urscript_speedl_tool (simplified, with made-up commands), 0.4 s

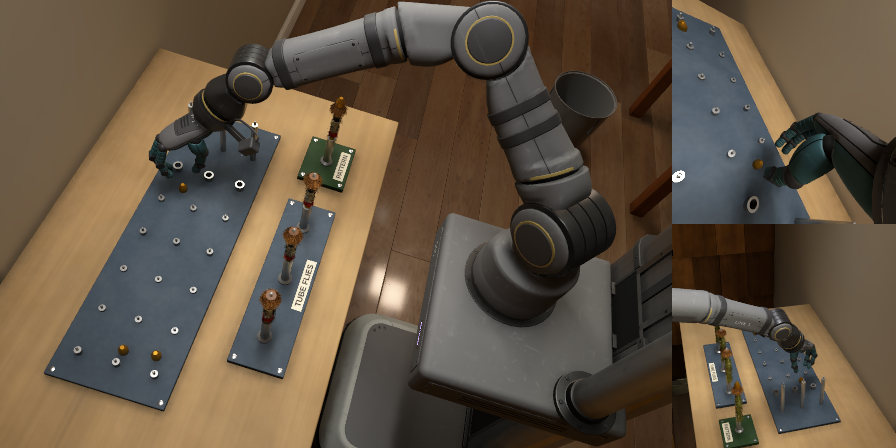R -127 744 553, 0 100 0, -98 0 -18, 29, tips 13 19 104, 20 60 105, 5 60 106. Base. Camera 802, 14 84 53, 99 -16 0

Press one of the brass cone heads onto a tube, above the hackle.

speedl(in_tool([0.000, 0.000, 0.003, 0.00, 0.00, 0.00]), a=5)
rq_move(163)
set_thumb([0.000, 0.000, 0.000])
set_index([0.000, 0.000, 0.000])
set_middle([0.000, 0.000, 0.000])
set_base([0.000, 0.000, 0.000])
